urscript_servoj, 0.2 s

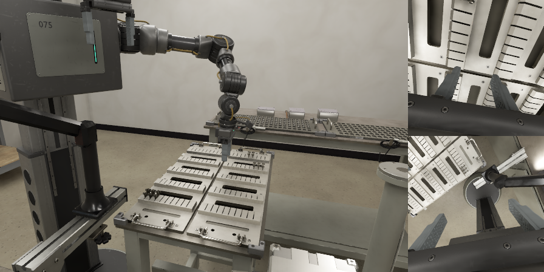R joints 138 1 -87 114 -68 44 -147, 317 20 501, 0 0 -100, 0 -100 0, 110. L joints 85 56 -117 103 -60 -9 -24, 443 417 81, 0 0 -100, 36 -93 0, 54. Torso joints 826. Base. Camera 964 -421 479, -57 76 -31, 79 61 2
servoj([2.4149, 0.0177, -1.5250, 1.9927, -1.1885, 0.7744, -2.5583]) # right
rq_move(0) # right
servoj([1.4804, 0.9827, -2.0408, 1.7943, -1.0445, -0.1629, -0.4263]) # left
rq_move(130) # left
set_torso([0.826])
set_base([0.000, 0.000, 0.0000])

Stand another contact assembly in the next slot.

servoj([2.4249, 0.0196, -1.5242, 1.9821, -1.1932, 0.7883, -2.5692]) # right
servoj([1.5335, 1.0520, -2.1024, 1.6728, -1.0101, -0.0749, -0.5997]) # left
set_torso([0.820])
set_base([0.000, 0.000, -0.0003])
